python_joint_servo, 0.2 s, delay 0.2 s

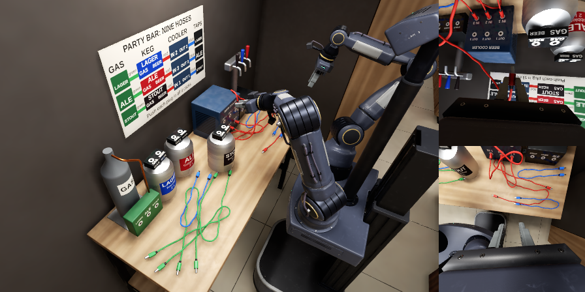R joints -22 -27 -15 106 -25 88 -9, 276 -330 1163, 25 6 -97, 21 -98 0, 31. L joints -27 27 24 109 79 -46 100, 508 -64 1117, 86 -20 -47, 23 97 0, 14. Torso joints 499. Base. Camera 106 814 1759, 36 -64 -68, -86 -50 1
right.servo_j([-0.386, -0.480, -0.262, 1.851, -0.436, 1.531, -0.149])
right.gripper.move(0.031)
left.servo_j([-0.466, 0.475, 0.425, 1.903, 1.382, -0.805, 1.737])
left.gripper.move(0.014)
torso.move(0.499)
base.move(0.000, 0.000, 0.000)

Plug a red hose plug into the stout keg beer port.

left.servo_j([-0.534, 0.604, 0.356, 1.799, 1.419, -1.073, 1.870])
left.gripper.move(0.000)
